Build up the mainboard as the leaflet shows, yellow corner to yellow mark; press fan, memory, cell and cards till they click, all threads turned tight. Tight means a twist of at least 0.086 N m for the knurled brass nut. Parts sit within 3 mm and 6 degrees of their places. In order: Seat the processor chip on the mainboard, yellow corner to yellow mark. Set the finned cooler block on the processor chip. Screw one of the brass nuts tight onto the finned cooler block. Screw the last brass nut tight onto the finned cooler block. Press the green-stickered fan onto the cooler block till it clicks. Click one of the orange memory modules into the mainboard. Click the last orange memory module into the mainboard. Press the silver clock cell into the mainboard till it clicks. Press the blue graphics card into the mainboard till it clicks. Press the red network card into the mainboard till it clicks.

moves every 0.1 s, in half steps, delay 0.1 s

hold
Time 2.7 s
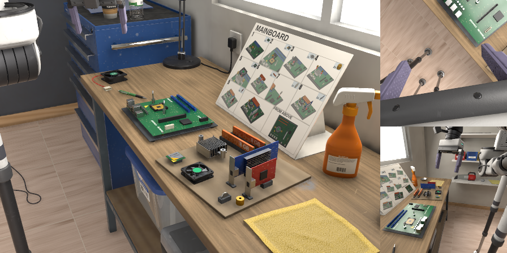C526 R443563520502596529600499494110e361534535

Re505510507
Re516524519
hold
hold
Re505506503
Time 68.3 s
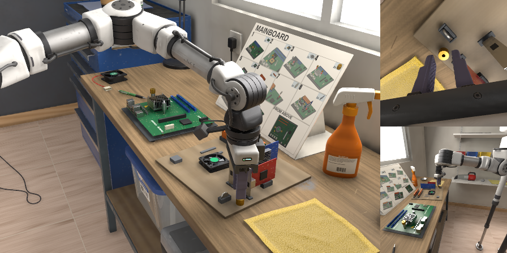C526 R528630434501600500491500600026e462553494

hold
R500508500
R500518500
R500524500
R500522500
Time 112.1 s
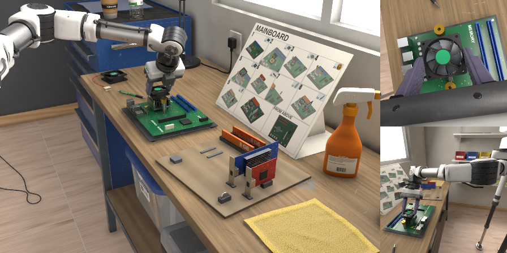C526 R475619561475582552589499545059e400559526

R500514500
R500514500
R500512500
R500512500
R500514500
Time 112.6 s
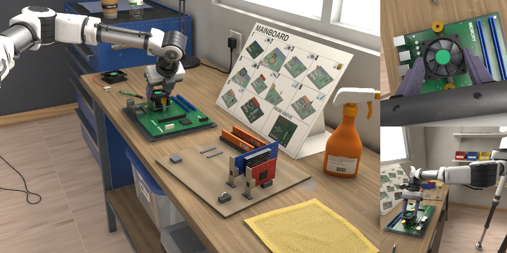C526 R475623561475581552590499545059e400560526

R500514500
R500516500
R500522500
R500524500
R500526500
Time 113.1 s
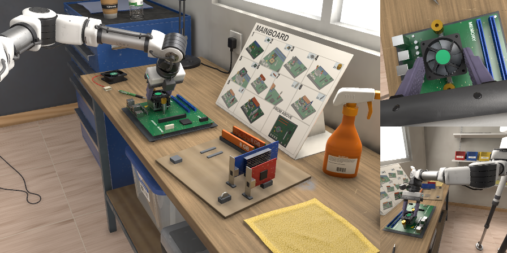C526 R475623561475581553589498545059e400561526

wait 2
R498528500
R498532500
R500534500
hold
R498534500
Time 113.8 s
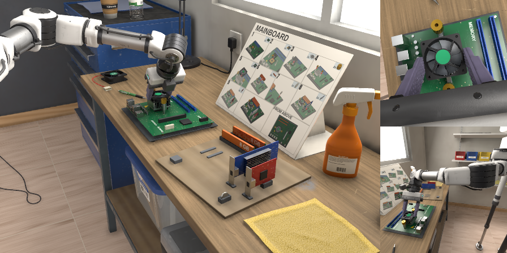C526 R475624561475580554589498545059e401562526

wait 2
R498524500
R498514500
R498504500e496494501
R498498500e498492500
R498496500e498494500
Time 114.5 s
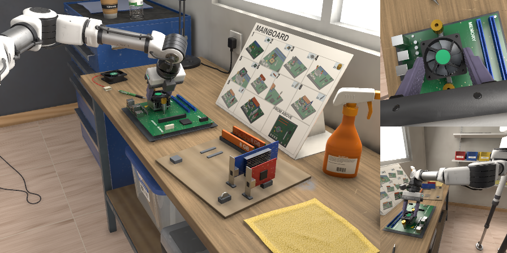C526 R475624561475581554589498545059e400561526

hold
hold
R498498500498500498515
R498500500
hold
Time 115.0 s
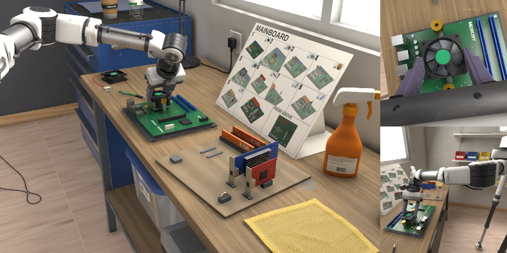C526 R475624561475581553589498545060e400561526

hold
R502500500498500500500
hold
hold
hold
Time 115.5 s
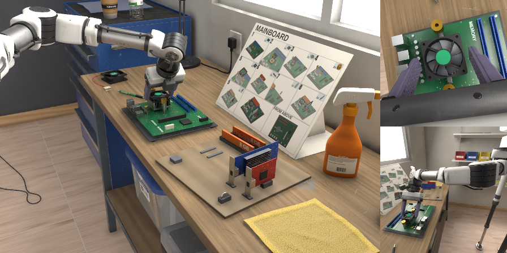C526 R475624561475582552589499545074e400561526

R504480489500500500460
R512462475500498502460
R525454461500496502460
R539462446500496500500e543462492
R555472433498496500500e563454486
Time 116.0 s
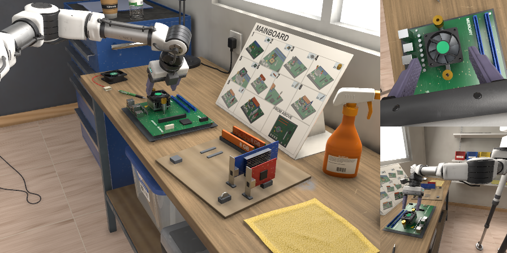C526 R478617555474581552589499546067e403558525

R565480425498494498460e578450480
R574490417496494499471e585462474
R576498415496494499500e588468470
R578504415495494497500e590486467
R580508416495494497500e585502466
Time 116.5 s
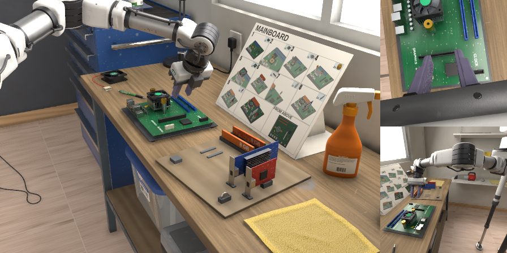C526 R496613535472583548586500551027e422548520

R580516414495494497500
R580520416495494497500e582516459
R578522416495494497500e582506450
R579522418495496495500e582508446
R575526421497496496500e573522446
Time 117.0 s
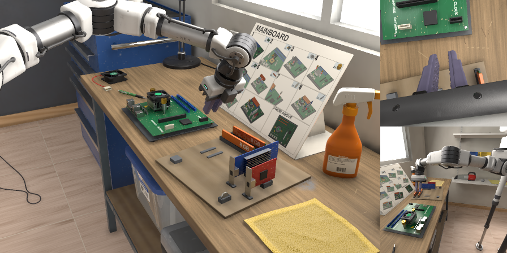C526 R515617515472586543584499555016e444550509

R570528428497496496500e566530447
R558528440e556528451
R546526453497498496500e543522459
R526518473e524516477
hold
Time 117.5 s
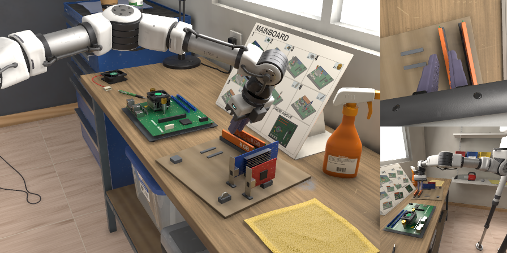C526 R532624497473588540582499558016e461556496

hold
hold
R500510500
R500522500
R500528500
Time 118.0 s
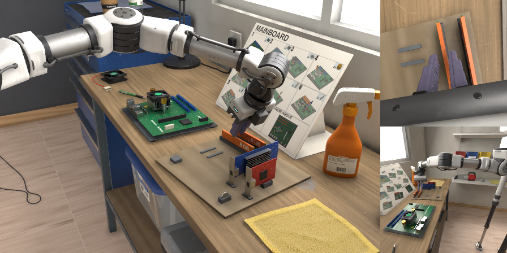C526 R532626496474588540582498558016e462557495

R500526500
R500520500
R500514500
hold
R500502500
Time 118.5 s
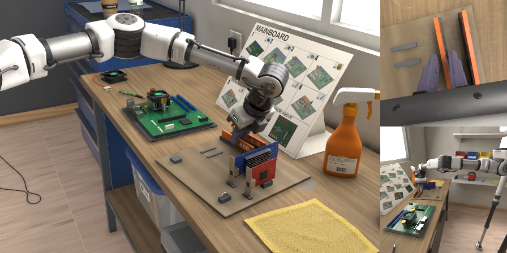C526 R532631497474588540582498558016e462560495

hold
hold
R500500500500500500484
hold
hold
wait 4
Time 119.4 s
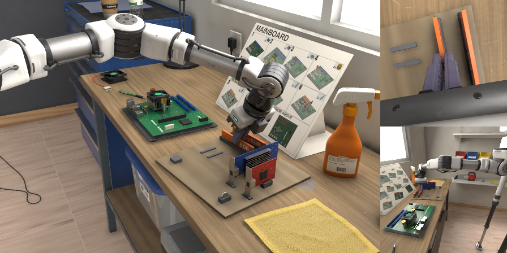C526 R532631497474588540582498558005e462561495

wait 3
R500484500
R498468502498502500500
R489458520496502499500e481468518
R478462545498504498500
R466470569498504500500
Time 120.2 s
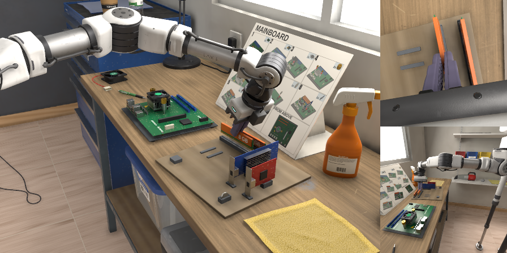C526 R531625499475589539582498557005e460557497

R460478583498504500500
R454482594500504500500e442484547
R451486600500506500500e439478544
R448492605500506500500
R450496605502506500500
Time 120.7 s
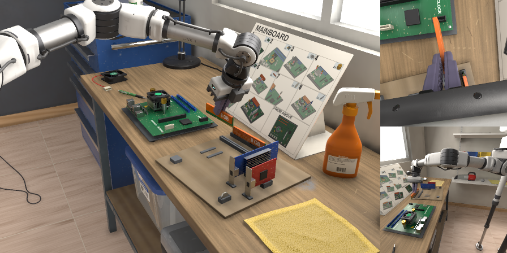C526 R520620522477589540585499553005e447552508

R450500605502506502500
R450502605502508502500e446496528
R450506605e451494523
R450508603502506500500e451496521
R453510598502506500500
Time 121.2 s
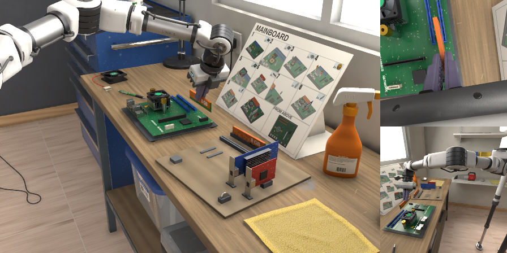C526 R507620549478588542588499548005e433551516

R454514594502506500500
R462516578
R469516563
R484510533500502500500
R494504513
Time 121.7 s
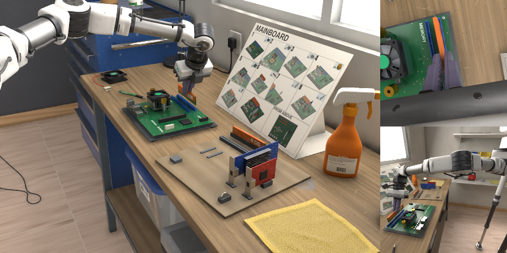C526 R497624570479588544589498545005e424554520

hold
hold
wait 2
R500506500e504498499
R500512500e504500499
R500514500
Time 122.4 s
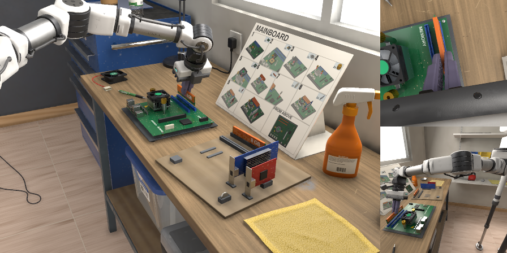C526 R497625571480588544589498545005e424554520

R500514500
R498514500
R500516500
R500520500
R500526498
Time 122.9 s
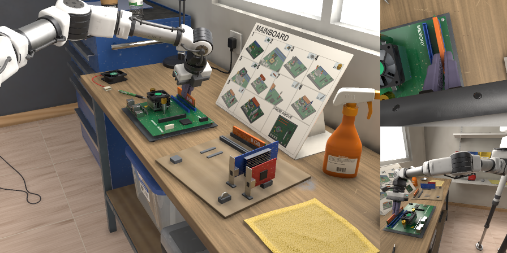C526 R497627571480587544589498545005e424555520

R500530500
R500536500
R498542500
R498544500
R498546500
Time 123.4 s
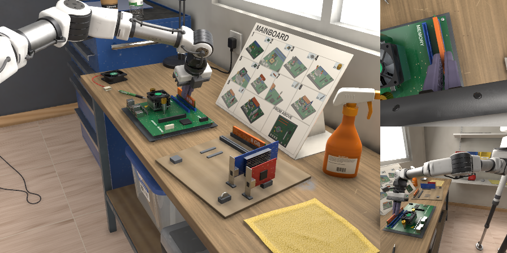C526 R497627571480587546589497545005e425556520

R498544500
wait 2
R500528500
R500516500
R500506500
R498496498
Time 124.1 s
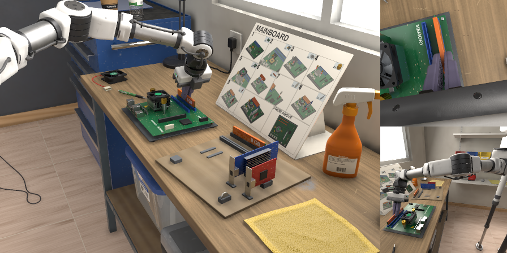C526 R497628571479587545589498545005e425557520

hold
R500494498
hold
hold
R500498500498500498510
R500500500e502496500
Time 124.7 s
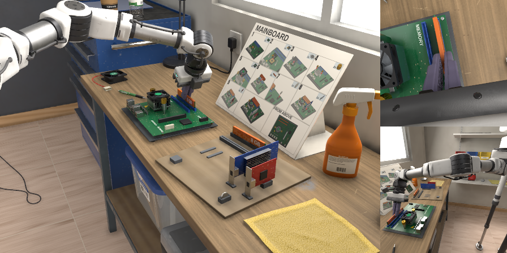C526 R497628571479587545589498545005e424557521

hold
hold
hold
hold
hold
R499484496500498502500
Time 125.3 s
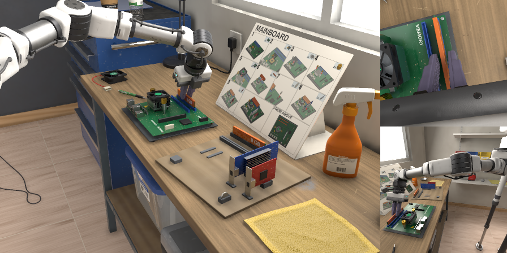C526 R497628571480587544589498545015e424556520

R502466489502498502500
R514456475502498502500
R525460459502496502500
R538468440502494502500e534478484
R547476426502494502500e545484480
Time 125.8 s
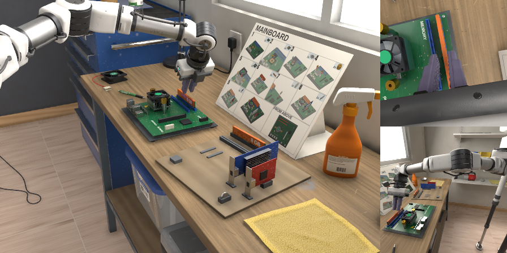C526 R499621566478587545589498546015e426552519

R555482415500494502500e552490474
R560490406e556496471
R563496403498494500500
R563500403500494500500
R563506403500494500500
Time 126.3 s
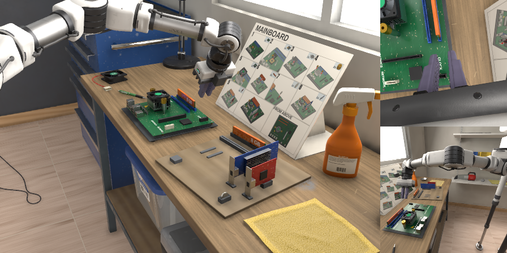C526 R513617544475586544586499551015e439550513

R563510403498494498500e565512455
R564514405498494498500e568514449
R564516405498494498500e565520445
R561520410e566522441
R556520417500496500500
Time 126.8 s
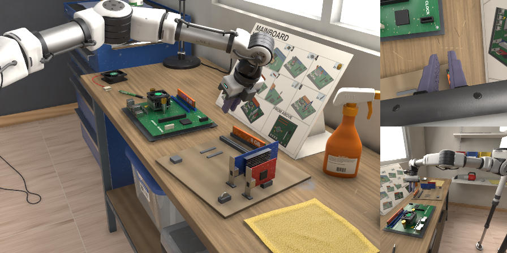C526 R530619519474587541583499555015e456554501

R546522430500496500500
R535520447
R519512470
R508506488
hold
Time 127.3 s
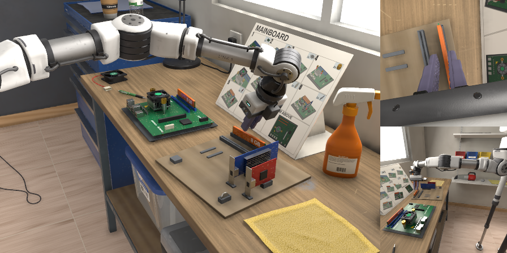C526 R540624502473588540582499557015e467560488

hold
R500510500
R500520500
R500528500
R500528500
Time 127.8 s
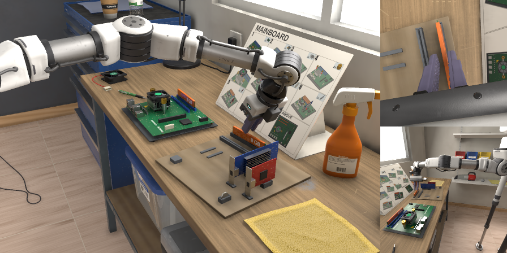C526 R541625502473588540582499557015e468561488

R500522500
R500512500
R500506500
hold
hold
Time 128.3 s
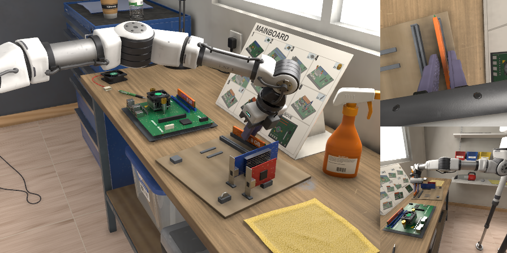C526 R541631502473588540582499557015e468564488

hold
R500500500500500498485
hold
R500500500500500500500
hold
hold
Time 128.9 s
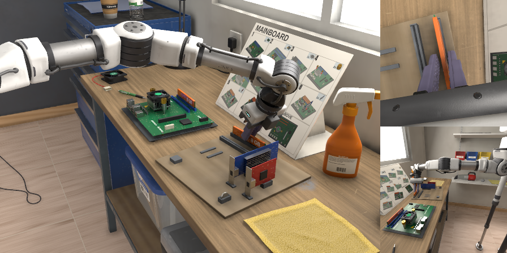C526 R541631502474588540582499557010e468564488

hold
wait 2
R500484500498500500500
R496466503498502498500e492474512
R483456519e475464529
R465456541500502500500e463464543
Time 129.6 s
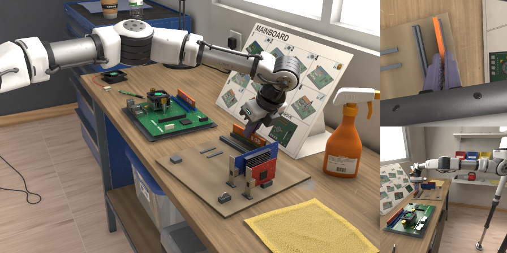C526 R541628502474588539582499557005e467562489

R448462562498502502500e445468557
R437464577500504502500e433468565
R430470584500504502500e428466562
R428476586500506502500
R429482588502506502500
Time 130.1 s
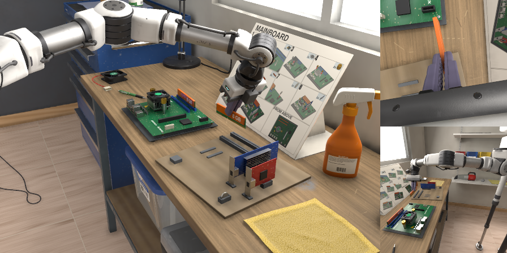C526 R527618518475588540584499554005e453553503

R427488591502504502500
R427494591502504502500e428484542
R430500592500506502500e429484535
R432508592500506500500e433494533
R436516593500506500500e434502528
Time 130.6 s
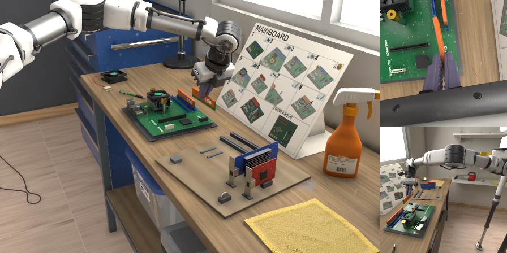C526 R509616542476587543587500550005e434548515

R441524590500506498500e442510525
R446528583500506498500e449510520
R456532569500506498500
R467530555
R481520532
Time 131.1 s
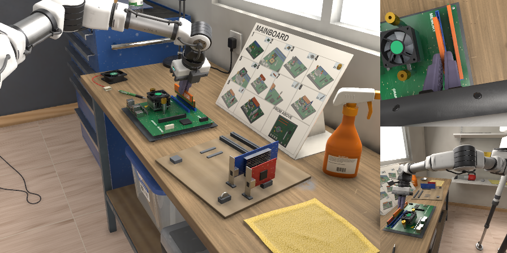C526 R494621564479587544589499546005e420550521

hold
hold
hold
hold
hold
R500506500
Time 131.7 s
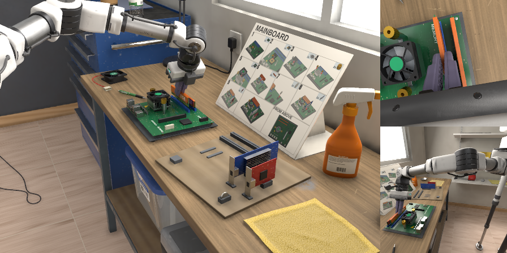C526 R491624568479587544589499545005e418552522

R500512500
R500516500
R500514500
R500514500
R500516500
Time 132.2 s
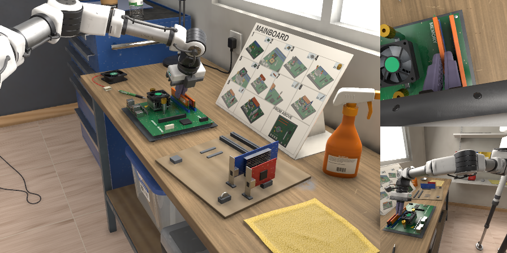C526 R492627568479587544589498545005e418554522

R500520500
R500524500
R498528500
R498534500
R498538500
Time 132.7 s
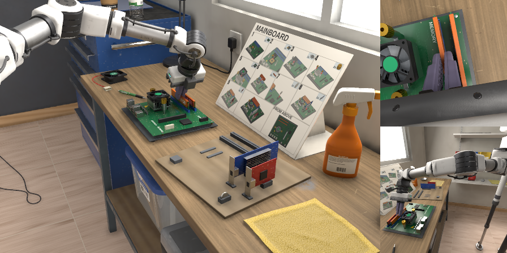C526 R492627568479587545589498545005e419555522

R500542500
R498544500
R500538500
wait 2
R498528500
R498516500e496498501
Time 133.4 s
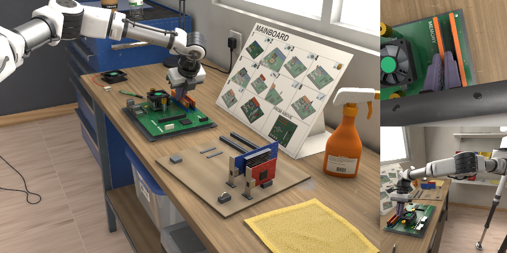C526 R492628568479586546589498545005e419556522

R498506500e496494501
R500498500e492492499
R500496500
hold
hold
R500498500498500498510
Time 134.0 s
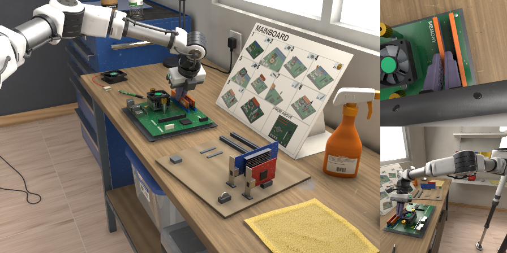C526 R492628568478587545589499545005e419554522

R500500500498500498508
hold
hold
hold
hold
hold
